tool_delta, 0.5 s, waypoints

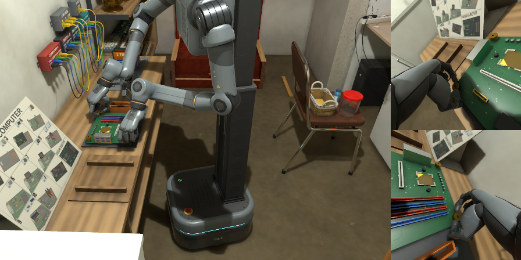R -441 845 1260, 0 100 1, -75 1 -66, 9, tips 18 28 108, 25 63 109, 6 44 75, -13 40 67. L -272 842 1061, 0 100 0, 41 0 91, 8, tips 17 -29 107, 25 -63 108, 6 -44 74, -13 -40 66. Base. Camera 872, 0 60 80, 100 0 0

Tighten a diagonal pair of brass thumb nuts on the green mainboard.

R500501499499501501491t502516492i499485492m500500496r500500496 L501499499501499501492t503479490i498520489m500500497r500500496 B500500500
